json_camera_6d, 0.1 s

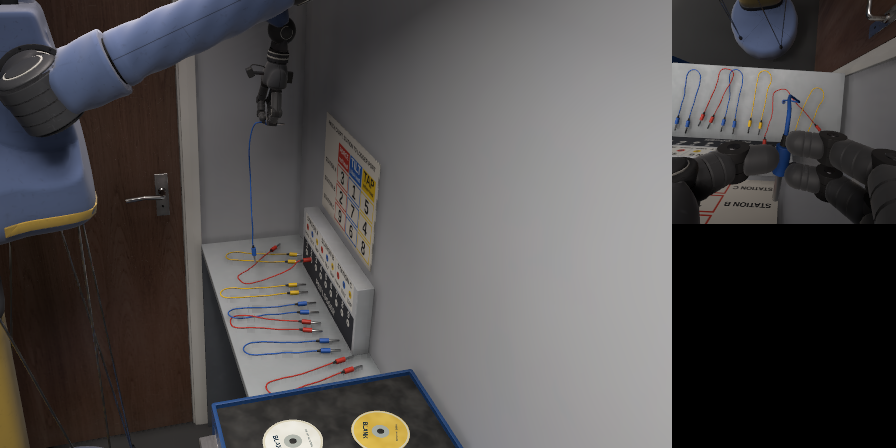R -194 -290 1956, -18 89 41, -31 -45 84, 4, tips 0 -16 159, 15 11 160, -15 12 161. Base. Camera 1144, 6 -89 -45
{"arm": {"position": [-0.194, -0.290, 1.956], "rotation": [-0.933, -0.024, -0.359, -0.311, -0.448, 0.838], "gripper": 0.004, "thumb": [0.000, -0.016, 0.159], "index": [0.015, 0.011, 0.160], "middle": [-0.015, 0.012, 0.161]}, "base": [0.000, 0.000, 0.000]}

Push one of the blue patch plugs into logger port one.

{"arm": {"position": [-0.194, -0.290, 1.956], "rotation": [-0.933, -0.024, -0.359, -0.311, -0.448, 0.839], "gripper": 0.000, "thumb": [0.000, -0.007, 0.154], "index": [0.015, 0.005, 0.156], "middle": [-0.015, 0.004, 0.157]}, "base": [0.000, 0.000, 0.000]}
